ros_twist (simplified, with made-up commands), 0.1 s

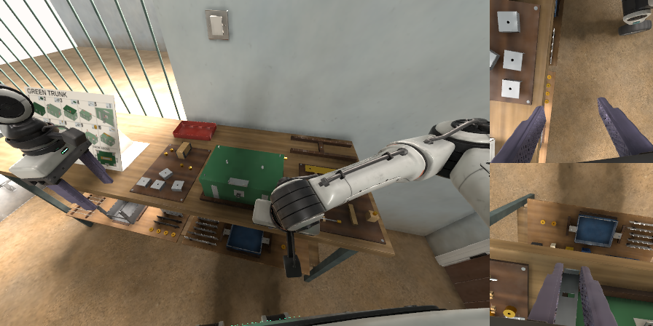R 339 -122 861, 28 -10 -95, 31 95 -1, 24. L 448 371 941, 0 0 -100, -100 4 0, 76. Base. Head -6 46. Camera 150 -8 1323, 69 -7 -72, -10 -99 0

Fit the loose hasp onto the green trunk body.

right_twist: {linear: {x: 0.079, y: 0.217, z: -0.020}, angular: {x: -0.20, y: -0.80, z: 0.03}}
right_gripper: {position: 0.000}
left_twist: {linear: {x: 0.000, y: 0.000, z: 0.000}, angular: {x: 0.00, y: 0.00, z: 0.00}}
left_gripper: {position: 0.076}
cmd_vel: {linear: {x: 0.000, y: 0.000}, angular: {z: 0.00}}
head: {pan: 0.00, tilt: 0.00}
